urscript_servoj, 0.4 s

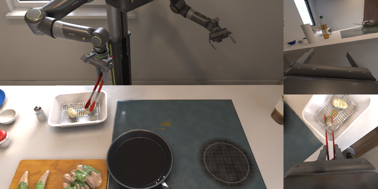R joints -13 75 124 65 -89 -70, 325 -472 144, 2 -11 -99, -98 -18 0, 25. L joints -2 28 83 -58 40 -115, 544 304 77, 81 -59 -7, -58 -76 -30, 110. Torso joints 875. Camera 1017 -910 844, -49 50 -71, 71 70 0
servoj([-0.2312, 1.3135, 2.1651, 1.1278, -1.5578, -1.2280]) # right
rq_move(196) # right
servoj([-0.0283, 0.4855, 1.4423, -1.0192, 0.6943, -2.0151]) # left
rq_move(0) # left
set_torso([0.875])

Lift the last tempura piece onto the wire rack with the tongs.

servoj([-0.2308, 1.2999, 2.1576, 1.1184, -1.5624, -1.2381]) # right
rq_move(162) # right
